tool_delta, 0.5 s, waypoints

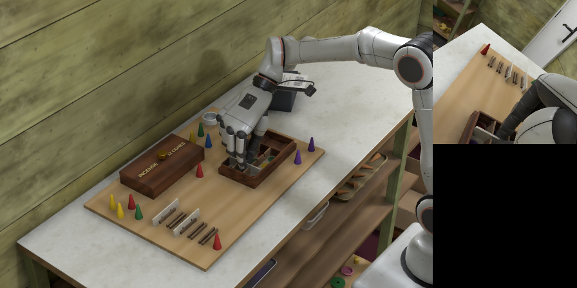R 50 1131 1464, -8 100 -5, -67 -9 -73, 0, tips 22 56 177, 24 75 178, 9 64 89, -15 61 79, -31 60 72. Camera 1182, -1 59 81, 100 2 0

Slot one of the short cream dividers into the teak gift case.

R500500505500500500500t502515495i502485494m500500500r501500500l501500500
